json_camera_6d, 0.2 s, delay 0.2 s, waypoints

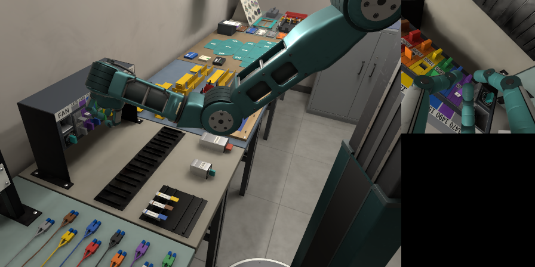R -277 -49 879, -39 51 77, -31 71 -63, 15, tips 0 -19 153, 17 10 153, -8 5 148. Base. Camera 684, 7 -81 -58
{"arm": {"position": [-0.277, -0.049, 0.879], "rotation": [0.868, 0.482, 0.121, -0.308, 0.712, -0.631], "gripper": 0.015, "thumb": [0.000, -0.019, 0.153], "index": [0.017, 0.010, 0.153], "middle": [-0.008, 0.005, 0.148]}, "base": [0.000, 0.000, 0.000]}

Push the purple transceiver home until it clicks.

{"arm": {"position": [-0.303, -0.053, 0.884], "rotation": [0.868, 0.482, 0.120, -0.307, 0.711, -0.633], "gripper": 0.029, "thumb": [0.000, -0.019, 0.153], "index": [0.016, 0.010, 0.152], "middle": [-0.026, 0.015, 0.156]}, "base": [0.000, 0.000, 0.000]}
